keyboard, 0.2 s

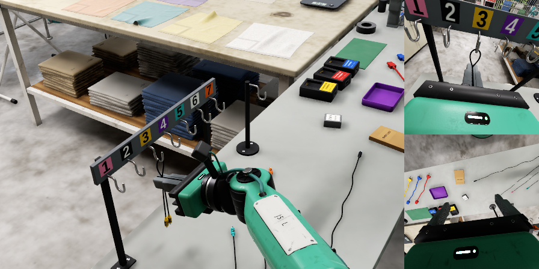R 390 352 932, 0 100 0, -58 0 -81, 110. L -109 566 675, -78 27 56, 58 0 81, 1. Camera 1529, -3 57 82, 100 6 0

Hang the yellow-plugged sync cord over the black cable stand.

L> r10 w1 x1
